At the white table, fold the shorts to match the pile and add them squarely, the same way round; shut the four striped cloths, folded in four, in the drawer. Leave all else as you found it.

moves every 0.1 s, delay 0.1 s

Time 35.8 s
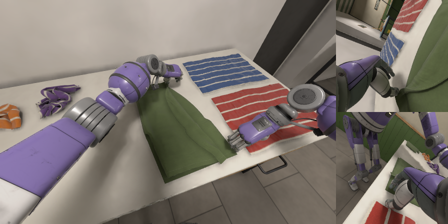C552 R568611297500600500405500468035t515522624i521572625m504572625r488572622e622547245 L506609387498587549405513472035t515478625i521428625m504428626r487428622e454565292 E500552

R505482502t500497500i500503500m500503500r500503500 L504486501t500503500i500497500m500497500r500497500
R504483502t500497500 L503487500i500498500
R504485502i500502500m500502500r500502500 L503489500t500503500i500497500m500497500r500497500
R503489501 L502492500
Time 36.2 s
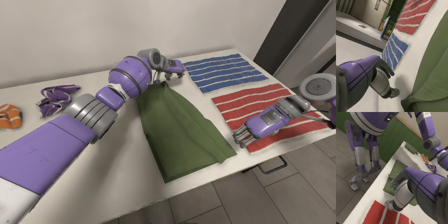C552 R571603298500600500405500468042t515518624i521576625m504576625r488576622e623545244 L508604387498587549405513472041t515481625i521425625m504425626r487424622e454564293 E500552

R501495500 L501496500
hold
hold
hold
R494500502i500499500
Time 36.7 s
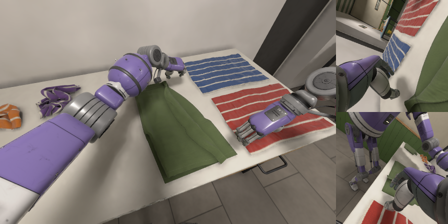C552 R571600299500600500405500468044t514517624i521577625m504577625r488577622e623544244 L509602387498587549405513472045t515483625i521423625m504423626r487423622e454563294 E500552

R486501504500501500500t501502500i500497500m500498500r500498500
R478501507500502500500t501506500
R473501509500503500500t500502500r500498500
R470501510500503500500t500505500i500497500m500498500r500498500
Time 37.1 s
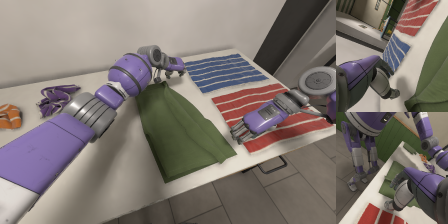C552 R566600300500600500405500470040t515519624i521574625m504575625r488576622e622546247 L509602388498587549405513472045t515483625i521423625m504423626r487423622e454563294 E500552

R470501510500503500500t501514497i499491498m500495499r500496500
R469501510500503500500t500499500i499500500m500499500r500497500
R470500509501503500500t500508498i500495499m500497499r500497500e489509517
R469500509501503501500t499496501i501501501m500499500r500498500e488508518
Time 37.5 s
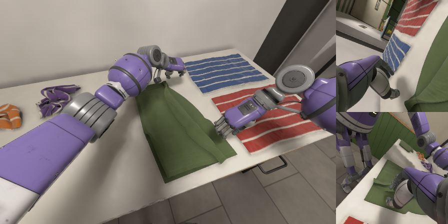C552 R553601304500600499403500474027t516528623i520569624m504572625r488572622e617552255 L509602387498587549405513472045t515483625i521423625m504423626r487423622e454563294 E500552

R469501509500503501500t500502500i500499500r500497500
R470502510500503500500t501514496i500493498m500495499
R470501510500503500500t500500501i500497501m500497501r500497500
R470500509t500495502i500501501m500499501
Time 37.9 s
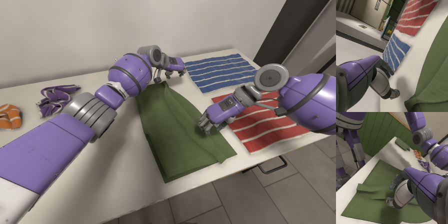C552 R539601309500600500402500479022t515531623i521567624m504569624r488569622e611557263 L509602387498587549405513472045t515483625i521423625m504423626r487423622e454563294 E500552

R470500509500502500500t500502500i500499500m500499500r500497500
R470501510501503500500t500499501i500499500m500498500
R470502510501503500500t500504499i500497499r500497500
R470503509500503500500t501515495i500490497m500495498
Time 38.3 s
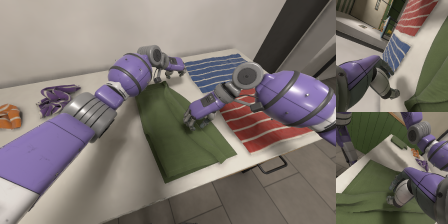C552 R526602313500600500402500482018t515532623i521565625m504567625r488566622e602561271 L509602387498587549405513472045t515483625i521423625m504423626r487423622e454563294 E500552

R471505509t500500501i500498501m500496500r500498500
R472508510500501501500t500502500i500500501m500499500
R473512510t501509497i500496499m500496499r500498500e479505513
R476516509t500497501i500501500m500501500
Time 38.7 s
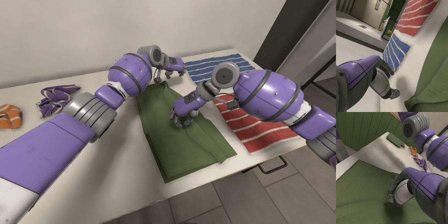C552 R513604317500600499401500485010t515536623i521561625m504563625r488563622e593564278 L509602387498587549405513472045t515483625i521423625m504423626r487423622e454563294 E500552

R481518507501500500500t500502500i500497500m500499500
R489519504t499490503i500503501m500500501
R496516502i500502501m500499501
R499509500
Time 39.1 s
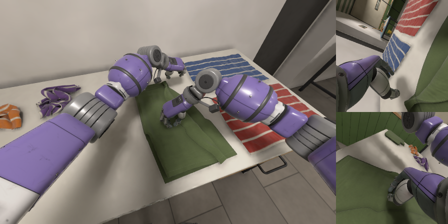C552 R505611320500600500401500485007t516538623i521559625m504562624r488562622e586567281 L509602388498587549405513472045t515483625i521423625m504423626r487423622e454563294 E500552

R500503500
hold
R500500500
hold
R503500500
R506501501
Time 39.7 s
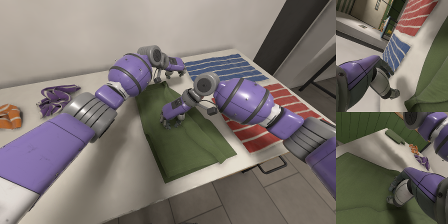C552 R505614320500600500401500485014t515532624i521561625m504561625r488562622e585568280 L509602388498587549405513472045t515483625i521423625m504423626r487423622e454563294 E500552

R510501502
R512501502
R514500502
R513500502
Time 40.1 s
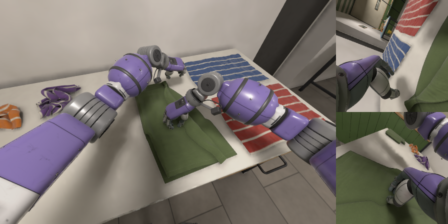C552 R509614321500600500401500485014t515532624i521561625m504561625r488562622e587568279 L509602388498587549405513472045t515483625i521423625m504423626r487423622e454563294 E500552

R514500502
R514500502
R513500502
R513500502
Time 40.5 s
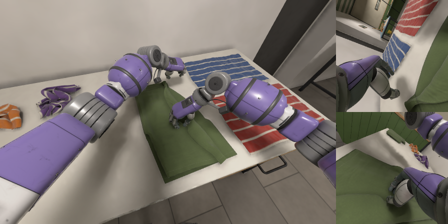C552 R515614322500600500401500485014t515532624i521561625m504561625r488562622e591567277 L509602388498587549405513472045t515483625i521423625m504423626r487423622e454563294 E500552

R513500502
R513500502
R511500501
R508501501
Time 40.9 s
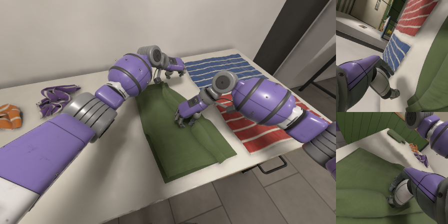C552 R520614322500600500401500485014t515533624i521561625m504561625r488562622e594566276 L509602388498587549405513472045t515483625i521423625m504423626r487423622e454563294 E500552

hold
hold
R500500500
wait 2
R503500500
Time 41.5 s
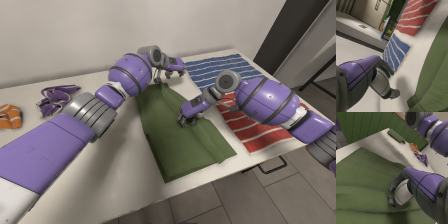C552 R523614323500600500401500485014t515533624i521561625m504561625r488562622e595566275 L509602388498587549405513472045t515483625i521423625m504423626r487423622e454563294 E500552

R506500500
R510500501t500499501
R513500502
R514500502
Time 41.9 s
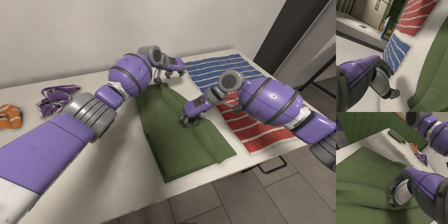C552 R526614323500600500401500485014t515532625i521561625m504561625r488562622e596566274 L509602388498587549405513472045t515483625i521423625m504423626r487423622e454563294 E500552

R515500502
R515500502
R515500502
R515501502t501499500
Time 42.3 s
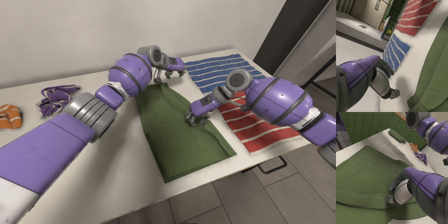C552 R532614324500600500401500485014t515532625i521561625m504561625r488562622e598565272 L509602388498587549405513472045t515483625i521423625m504423626r487423622e454563294 E500552

R515501502
R514500502
R514500502e506494498
R515501502
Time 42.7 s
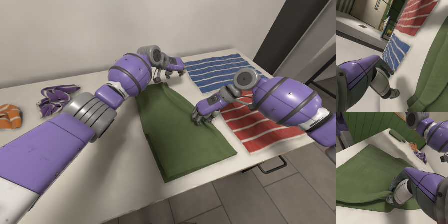C552 R538614325500600500401500485015t516532625i521561625m504561625r488562622e601564271 L509602388498587549405513472045t515483625i521423625m504423626r487423622e454563294 E500552

R515500503t499501500
R515500502
R515500502
R515500503
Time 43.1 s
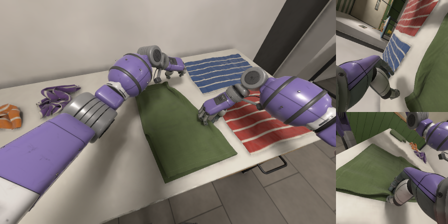C552 R545614326500600500401500485014t515532625i521561626m504562625r488562622e603562269 L509602388498587549405513472045t515483625i521423625m504423626r487423622e454563294 E500552

R514500503
R514500502
R514499502
R512495502
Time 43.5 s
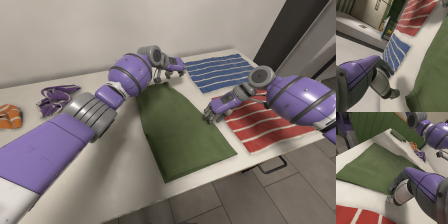C552 R551614327500600500401500485014t515533625i521561626m504561625r488562622e605561268 L509602388498587549405513472045t515483625i521423625m504423626r487423622e454563294 E500552

R508490501
R506487501
R506487501
R507487501
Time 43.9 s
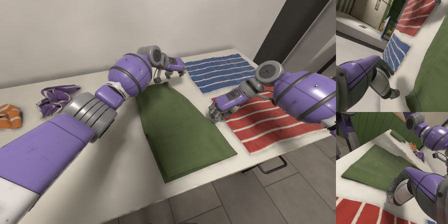C552 R555610328500600500401500485014t515533625i521561626m504561625r488562622e606559268 L509602388498587549405513472045t515483625i521423625m504423626r487423622e454563294 E500552

R506487501
R505489500
R504491500
hold
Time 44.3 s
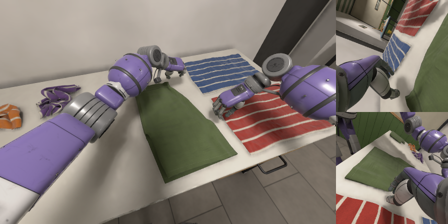C552 R557605328500600500401500485014t515533625i521561626m504561625r488562622e608557267 L509602388498587549405513472045t515483625i521423625m504423626r487423622e454563294 E500552

R501499500
R500500500
hold
Rt500499500r500501500 Lt500501500m500499500
R499499501500503500500i500501500m500501500 L497499496499497498500
R498498501500506500500 L493497491498494497500i500499500r500499500
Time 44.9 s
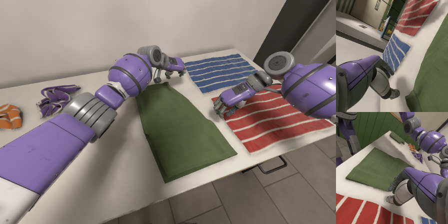C552 R558604328500600500401500485014t515532625i521561626m504561625r488562622e608556267 L509602388498587549405513472045t515483625i521423625m504423626r487423622e454563294 E500552

R497496501499509501500t500497500i500503500m500503500r500503500 L488496486497491495500t500502500i500498500m500499500r500498500e476515491
R496495502499512501500t500499500i500501500m500501500r500501500 L485494481496488493500t500501500
R495494503500514501500t500496500i500504500m500504500r500504500 L482494479495486493500t500502500i500498500m500498500r500498500
R495494503500514501500t501500500i500501500m500501500r500500499 L481494478495485493500i500499500
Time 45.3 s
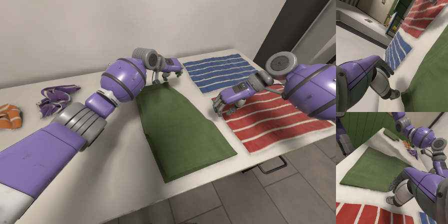C552 R557603328499600499400499498018t514530625i521564626m504564625r488564622e609556266 L504600382498589545410518459048t515485625i521421625m504422626r487421622e445569290 E500552

R495494502499514501500t501495500i500505500m500505500r500505500e506495494 L482494478495485492500t500503500i500498500m500497500r500497500
R495494502499514501500t500499500i500500499m501500500r500501500e506494494 L483495478494485492500t500501500i500499500m500499500r500499500
R496494503500514501500t500494500i500505500m500505500r500505500 L482494479494485493500t500503500i500497500m500497500r500497500
R495494503500513502500t500499499i500501500m500501500r500501500 L482494479495486493500t500501500i500499500m500499500r500499500
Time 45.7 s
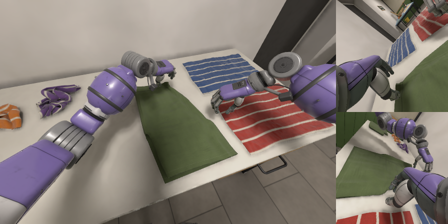C552 R554600330498600499402498520025t515527625i521567625m504567625r488568622e612554263 L496598372499593537425524439052t515487625i521420625m504419626r487419622e436578282 E500552

R495494502499513502500t500494499i500506500m500506500r500505500 L482495479495486493500t500503500i500497500m500497500r500497500
R495494503499514501500t500499500i500501500m500501500r500501500 L482494478495486493500t500501500i500499500m500499500r500499500
R494496503499514501500t500494500i500505500m500505500r500506500 L486496477494485494500t500503500i500497500m500497500r500497500
R492499502499514501500t500498500i500502500m500501500r500502500 L492500477494485495500i500499500m500499500r500499500
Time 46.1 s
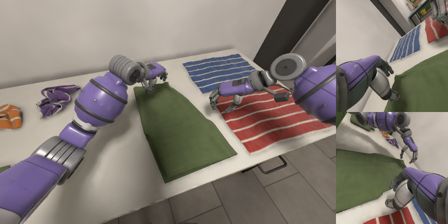C552 R552597331495600498408497540034t515523624i521571625m504571625r488571622e613553261 L489595362502595531442526423057t514489625i521417625m504417626r487416622e431584274 E500552

R491502501499514501500t500493500i500507500m500507500r500507500 L496503476494485495500t501503500i500497500m500498500r500498500
R490503501499514501500t500499500i500501500m500501500r500501500 L498505476495485496500i500498500
R489503502499515501500t500494500i500505500m500506500r500505500 L498505475494484497500t500502500i500498500m500498500r501498500
R489504502498515501500t500499500i500501500m500501500r500501500 L498505475494484496500m500498500
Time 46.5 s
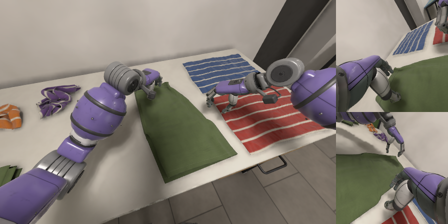C552 R548598331494600498419496558043t515518624i521576625m504576626r488577622e614554260 L486596351504597523464523410062t515492625i521414625m504415626r487414622e432589268 E500552

R489504501498515501500t500494500i500506500m500506500r500506500 L498505475494484496500t500502500i500498500m500498500r500498500
R489503501499514500500t500499500i500501500m500501500r500501500 L498505475494485497500m500498500r500498500
R489502502499514500500t500494500i500506500m500506500r500506500 L498505475494485497500t500502500i500498500m500498500r500498500
R489503502498515501500t500499500i500501500m500501500r500501500 L498505474494485496500t500502500i500498500r500498500
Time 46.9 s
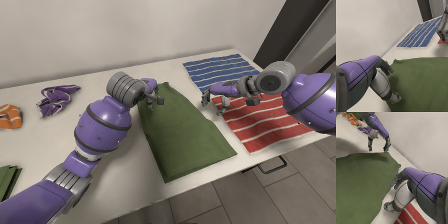C552 R543599332492600497434497575052t515514624i521580625m504580626r487581622e613555260 L485598340505599516488517402066t515494625i521413625m504413626r488412622e436595261 E500552

R489504501498515501500t500494500i500506500m500506500r500506500e496504505 L498505475494485496500t500502500m500498500r500498500e506507490
R489504501499514501500t500499500i500501500m500501500r500501500 L498505475494484496500t500502500i500498500r500498500e500504494
R489502502499514501500t500494500i500506500m500506500r500506500 L498505475494484497500t500502500m500498500r500498500e502504494
R490504501498514501500t500498500i500501500m500501500r500501500 L497505475494485497500t500502500i500498500e503504492
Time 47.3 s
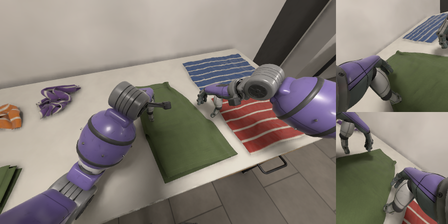C552 R538600333490599497451498587060t515509624i521585625m504585626r487585622e610558262 L484600328508599509512508401070t515496625i521411625m504410626r488410622e439598257 E500552

R490512501499512501500t501494500i500506500m500506500r500506500 L498513478495488497500e500505487
R491522502499508500500 L499523483497492498500e497507481
R493526501499504500500t500496500 L500526490498496499500
R495524501t500498500 L500524495
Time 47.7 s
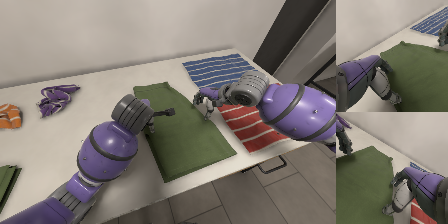C552 R534606333488599496467500594071t515504625i521590625m504590626r487591622e606563264 L484606319512599505530501405073t515497625i521409625m504409626r488409622e439600251 E500552

R498516501 L500516497
hold
hold
hold
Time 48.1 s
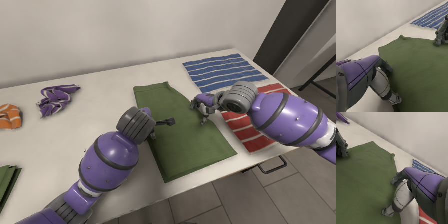C552 R533613334488599496468500595074t515502625i521591625m504591626r487592622e604566264 L483613317512599504531500405073t515497625i521409625m504409626r488408622e438602246 E500552

R500503500 L500503501
R500507500 L500507501
R500508500 L500508500
R500507500 L500508499
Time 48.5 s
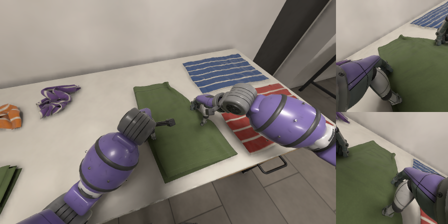C552 R533615334488599496468500595074t515502625i521591625m504591626r487592622e604567264 L484614317512599504531500405074t515497625i521409625m504409626r488408622e438602245 E500552

hold
L500504500
hold
hold
R499504499501500497500t500502500i500499500m500499500r500499500 L500503500499500503500t500499500i500501500m500501500r499502500
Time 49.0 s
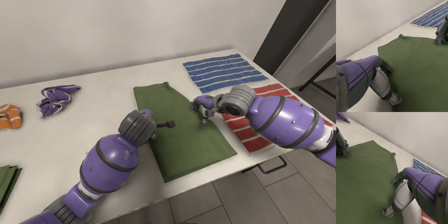C552 R533615334488599497468499595074t515502624i521591625m504591625r487592622e604567264 L483615318511599505531501405074t515498625i521409625m504409625r488408622e437602244 E500552

R499504499503500495500t500509500i500495500m500497500r500494500 L501503500499499505500t500491500i499505500m500503500r500506500
R499503499502500496500t501525499i499486500m500493500 L501503500499499505500t501475499i499514500m500508500r500506500
R500503499502500497500t502542494i499477499m500487499r500495500 L500503500500500504500t502459493i499523498m500513499r500506500
Rt503545489i499475496m500484498r500494500 Lt503457488i500525496m500516498r500507500
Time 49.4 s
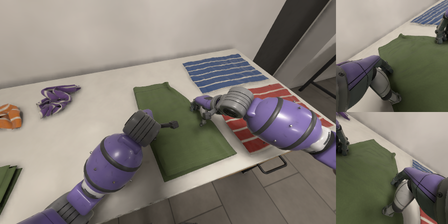C552 R533615334493600500468498595064t515507625i521585626m504589625r487587622e603568264 L484615317506600505532502405062t515491625i521415626m504411625r488412621e439602246 E500552

Rt502530490i500480496m500483498r500490500 Lt502471490i500519496m500515498r500508500
Rt500508497m500485498r500486500 L500502500t500496498i500505499m500508499r500505500
Rt500498502i500493499m500490500r500487500 Lt499514505i500496501m500502500r500504500
Rt499493503i500499500m500497500r500494500 Lt498527507i500488502m500495502r500501500
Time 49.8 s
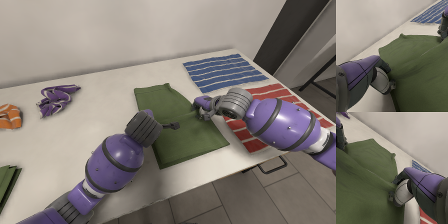C552 R533616334494600502468497595009t517544618i521564623m504571624r487576622e603568263 L483616318504600505531504405011t517456618i521434623m504426624r488420621e439602246 E500552

Rt498487504i500504501m500501501r500499500 Lt498522506i500492502m500500502r500505500
R500502500500501500500t498479504i500512501m500507501r500507500 Lt499519503i501492502m500499502r499503500
Rt498485504i500507502m500502502r500502500 Lt499511501i501498501m500503501r499506500
R500502499500500500500t499486502i501507501m500503501r500502500 L500503499500500500500t499509501r500505500
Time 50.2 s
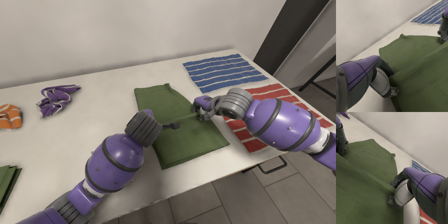C552 R533616334494600502469496595023t516531622i521568624m504570624r487572622e603568264 L483615318504600505532504405038t515478624i521425625m504425625r488424622e439602246 E500552

Rt499494502i500500501m500499501r500497500 Lt499499500i500503500m500503500
Rt500503500i500498500m500499500r500494500 Lt500492499i499505499m500503499r500506500
Rt501513498i500492499m500496499 L500504499500500501500t502474494i499514497m500507498
Rt502526492i500485496m500492497 Lt504461486i499522494m500511496r500505500
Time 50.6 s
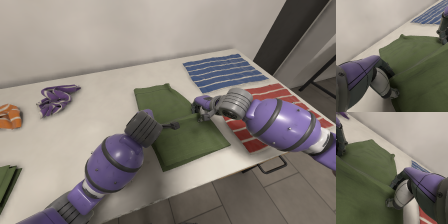C552 R533615334494600502469496595031t515525624i521572626m504572626r487570622e603568264 L483615318504600506531504405038t515481624i521427626m504428625r488428622e439602246 E500552

Rt504537484i499479493m500488496r500498500 Lt504463483i499522493m500513496r500504500
Rt504531484i499481493m500488496r500497500 Lt503475488i500517494m501511497r500505500
Rt503525487r500496500 Li500518494m501510498r500505500
R501502500500500500500t503524486i500481493m501490497 L500502500500500500500t503477488i500519493m501510497r500505500
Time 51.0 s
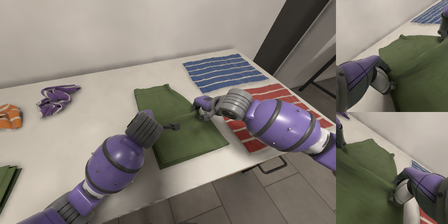C552 R532616334494600502468496595005t516544620i520563624m504565623r487566622e603568263 L483616317503600506531505405005t516457619i521438623m504437623r487434622e439602246 E500552

Rt504525486i500480493r500497500 Lt503476487i499521493m500511497r500505500
Rt503526485i499479492m501489497r500497500 Lt503474486i498521492m500512496r500505500
R501502500500500500500r500497500 Li497522491
Rt503527485i499478492m500489497 L500503500500500500500t503472485i498522491m500512496r500505499
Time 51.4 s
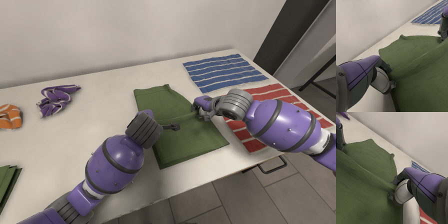C552 R532615334494600503468495595004t517544620i521563624m504563623r487562622e603568263 L483615317503600507531505405004t518457620i522438625m504438624r487438622e438602246 E500552

Rt504527484 Li501523491m500512496
Rt504528484m500489496r500498500 Lm501512495
Ri500477491m501489496 Lt503471484i498524490m501513495r501504499
R501503500500501500500t504529484m501489496r500498499
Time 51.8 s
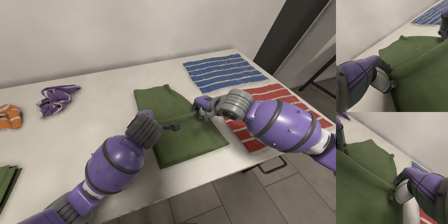C552 R532615334493600504468494595003t516544620i520563625m504562624r487560622e604568263 L484615318503600507531506405003t520458621i526439625m504440625r487441622e438602246 E500552

Rt504530483m501488496r500498499 Lt500470483
Ri499476490 Lt500469483m500513494r500503500
Rm500488495r500498500 Li490520491
Rt503531482
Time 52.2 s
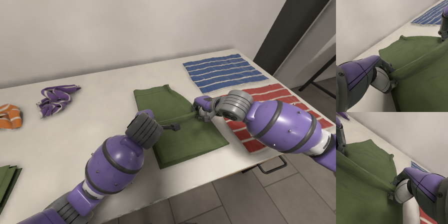C552 R532615334493600504468494595003t518544621i523562625m505562625r487559622e604569263 L483615318503600507531506405003t521458621i530441625m504440625r488443622e438602246 E500552

Rm500488495 Lt500469482i490522490m500513494r500503499
Rr500498500 Lt500469482
Rm500487495 Li491523490m501514494
hold
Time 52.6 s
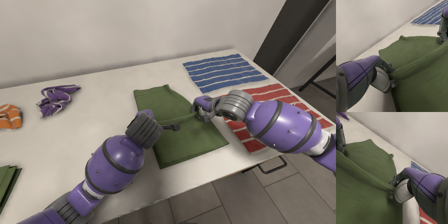C552 R532615334493600504469494595003t519544621i526562625m505562625r487558622e604569263 L483615318503600507531506405002t521458621i530441625m503441625r487444622e438602246 E500552

hold
R501499500t502532481 L500499499t501469482i493525489r500502500
R501494500i494476490 L500495499
R501488500 L500489500
